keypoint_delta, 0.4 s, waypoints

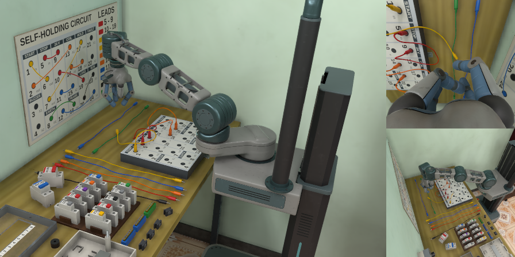R -259 752 1602, 1 100 -1, -40 1 92, 0, tips 0 28 121, 20 0 157, 0 45 158, -20 0 157. Base. Camera 870, 3 47 88, 100 -6 0

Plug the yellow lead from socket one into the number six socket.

R480569541497500501499500502t500500500i500500500m500500500r500500500 B500500500
